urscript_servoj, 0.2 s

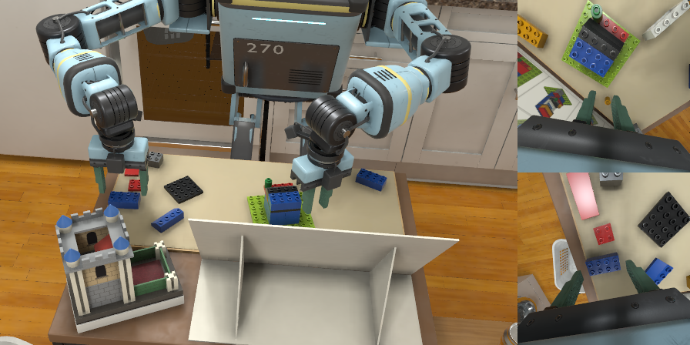R joints 107 53 -79 94 84 -93 -142, 542 -326 57, 0 0 -100, -3 100 0, 77. L joints 125 16 -99 71 100 -85 -93, 592 76 99, 0 -2 -100, -54 84 -2, 29. Torso joints 401. Base. Camera 1503 -31 956, -76 -1 -65, -6 100 5
servoj([1.8743, 0.9227, -1.3795, 1.6345, 1.4662, -1.6303, -2.4712]) # right
rq_move(76) # right
servoj([2.1825, 0.2743, -1.7226, 1.2421, 1.7489, -1.4910, -1.6177]) # left
rq_move(187) # left
set_torso([0.401])
set_base([0.000, 0.000, 0.0000])

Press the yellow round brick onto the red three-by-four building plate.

servoj([2.1361, 0.3100, -1.7369, 1.2046, 1.7115, -1.4547, -1.6058]) # left
set_base([0.000, 0.000, 0.0001])
